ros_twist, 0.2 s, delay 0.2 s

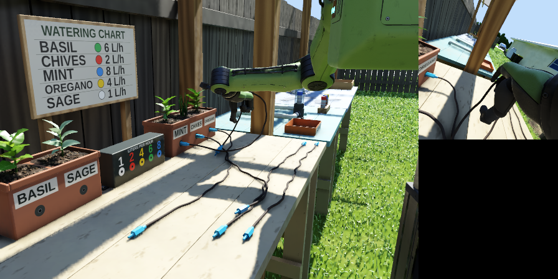R 324 -640 131, -6 -35 -93, -49 -80 34, 45, tips 15 9 115, 14 94 118, 6 44 74, -10 40 66. Base. Camera 221 553 370, 18 -95 -26, -98 -18 0

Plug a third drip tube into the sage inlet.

twist: {linear: {x: -0.201, y: -0.099, z: 0.033}, angular: {x: -0.39, y: 0.36, z: -0.28}}
gripper: {position: 0.041}
thumb: {thumb_x: 0.000, thumb_y: 0.000, thumb_z: 0.000}
index: {index_x: 0.001, index_y: -0.010, index_z: -0.003}
middle: {middle_x: 0.000, middle_y: 0.000, middle_z: 0.000}
ring: {ring_x: 0.000, ring_y: 0.000, ring_z: 0.000}
cmd_vel: {linear: {x: 0.000, y: 0.000}, angular: {z: 0.00}}
